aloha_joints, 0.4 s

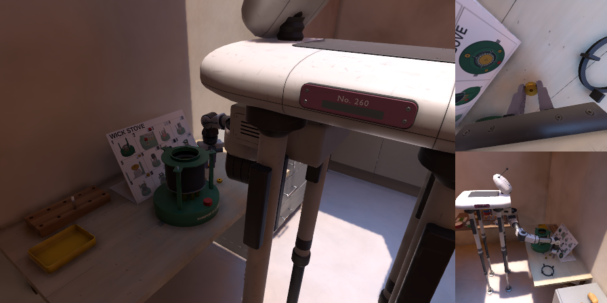R joints 82 88 -102 82 -91 77 37, 677 -384 50, 1 -1 -100, -59 -81 0, 23. Torso joints 690. Base. Camera -98 585 725, 52 -74 -44, -81 -59 3
[1.431, 1.538, -1.784, 1.438, -1.582, 1.349, 0.640, 0.21, 0.690, 0.000, 0.000, 0.000]

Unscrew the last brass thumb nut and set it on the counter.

[1.414, 1.487, -1.824, 1.395, -1.618, 1.302, 0.714, 0.00, 0.690, 0.000, 0.000, 0.000]
